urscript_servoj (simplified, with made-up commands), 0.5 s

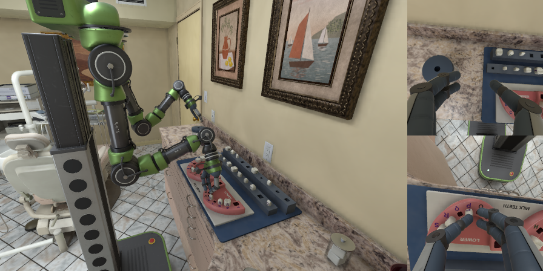R joints 1 -7 119 -37 -102 -116, 404 -286 96, -8 5 -100, -22 97 6, 6, tips 0 -12 146, 12 13 146, -12 9 146. L joints 11 9 126 48 -108 93, 549 220 267, 50 0 -87, -2 -100 -1, 52, tips 0 35 145, 12 -34 147, -12 -34 147. Torso joints 721. Base. Camera 108 -921 634, 35 86 -37, 93 -38 1
right: servoj([0.0187, -0.1238, 2.0688, -0.6465, -1.7782, -2.0300])
right: rq_move(243)
right: set_thumb([0.000, -0.012, 0.146])
right: set_index([0.012, 0.013, 0.146])
right: set_middle([-0.012, 0.009, 0.146])
left: servoj([0.1931, 0.1545, 2.2040, 0.8300, -1.8774, 1.6272])
left: rq_move(150)
left: set_thumb([0.000, 0.035, 0.145])
left: set_index([0.012, -0.034, 0.147])
left: set_middle([-0.012, -0.034, 0.147])
set_torso([0.721])
set_base([0.000, 0.000, 0.0000])

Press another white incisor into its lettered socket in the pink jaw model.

right: servoj([0.0228, -0.1259, 2.0615, -0.6455, -1.7687, -2.0272])
right: rq_move(255)
right: set_thumb([0.000, -0.006, 0.146])
right: set_index([0.012, 0.004, 0.146])
right: set_middle([-0.012, 0.005, 0.147])
left: rq_move(149)
left: set_thumb([0.000, 0.036, 0.145])
left: set_index([0.012, -0.034, 0.146])
left: set_middle([-0.012, -0.034, 0.146])
set_base([0.000, 0.000, 0.0004])
